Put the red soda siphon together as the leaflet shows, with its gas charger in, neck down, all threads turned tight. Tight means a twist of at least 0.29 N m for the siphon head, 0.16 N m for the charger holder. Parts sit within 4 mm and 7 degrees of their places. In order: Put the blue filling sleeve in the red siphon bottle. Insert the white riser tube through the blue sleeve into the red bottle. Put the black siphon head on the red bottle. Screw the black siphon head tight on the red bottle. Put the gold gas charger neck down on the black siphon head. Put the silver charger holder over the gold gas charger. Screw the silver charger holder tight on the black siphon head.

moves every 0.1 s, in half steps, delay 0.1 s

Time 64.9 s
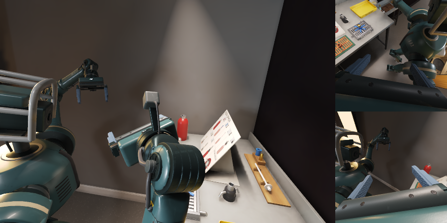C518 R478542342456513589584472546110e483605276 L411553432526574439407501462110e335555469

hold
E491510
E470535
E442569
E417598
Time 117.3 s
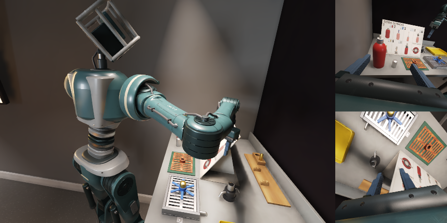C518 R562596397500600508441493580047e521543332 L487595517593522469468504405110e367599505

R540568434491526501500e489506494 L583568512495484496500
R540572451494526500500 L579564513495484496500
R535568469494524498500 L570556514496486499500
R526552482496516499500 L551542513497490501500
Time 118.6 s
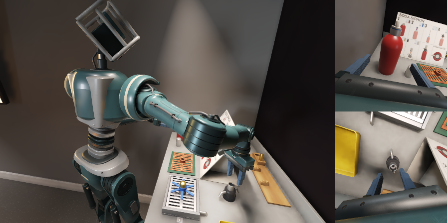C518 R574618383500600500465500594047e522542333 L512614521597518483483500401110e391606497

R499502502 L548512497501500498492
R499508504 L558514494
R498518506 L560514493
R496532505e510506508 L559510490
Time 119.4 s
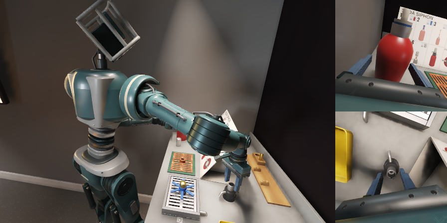C518 R573628384500600500465500594047e525543335 L534619518597517483483500401102e413602495

R500514500 L513502499
hold
R500502500 L503500499
hold
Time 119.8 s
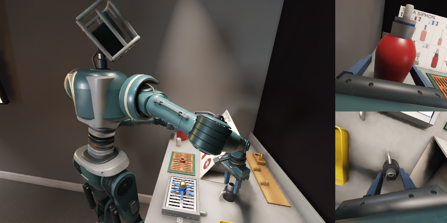C518 R573631385500600500465500594047e526543336 L536620518597517483483500401102e416600495

R500500500499502502460 L500500500499500502460
R500500500500500500460 L500500500499500502460
R500500500500500500460 L500500500500500500460
R498500499500500500466 L498500499500500500460
R500500500 L500500500500500500460
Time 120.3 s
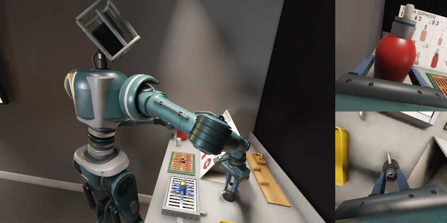C518 R573631385500600500465500594026e527543336 L536620518597518483483500401085e416600495

L500500500500500500490
L500500500500500500490
L500500500500500500490
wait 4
R500492500
R499480497
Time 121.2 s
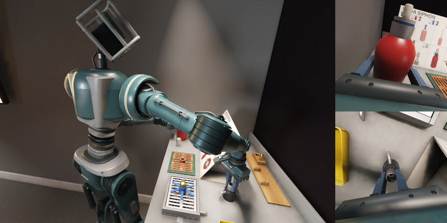C518 R573631385500600500465500594026e527543336 L536620518597518483483500401083e416600495

R494460493501504503500
R486442491501508503500e466504476
R477424487503512503500e459504474
R471410487504516506500e453502471
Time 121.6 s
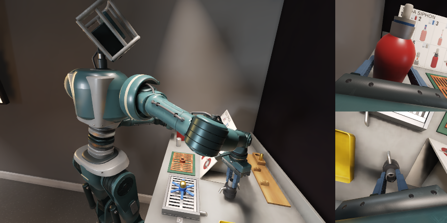C518 R572623383499600501468499595026e522543333 L536620518597518483483500401083e416600495

R462402492503520508500e461498479
R461402502503520508500e470496484
R459406519502520507500e484500492
R459408536502522507500e502500501
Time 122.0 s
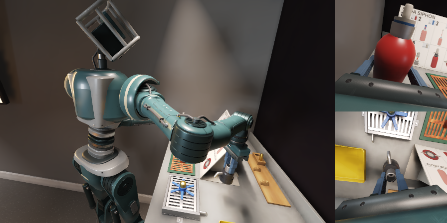C518 R564602382495600504481495598026e513543328 L536620518597518483483500401083e416600495

R462416554502522507500e524496511
R463426569502520507500e540484519
R466438583502520507500e553474529
R469448593502520507500
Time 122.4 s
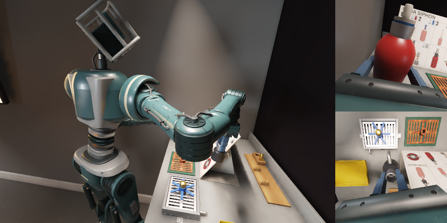C518 R556584392491599506497494600026e517541330 L536620518597518483483500401083e416601495

R473458599502518505500
R476466602500518504500
R479474605499520502500
R480478608499520502500
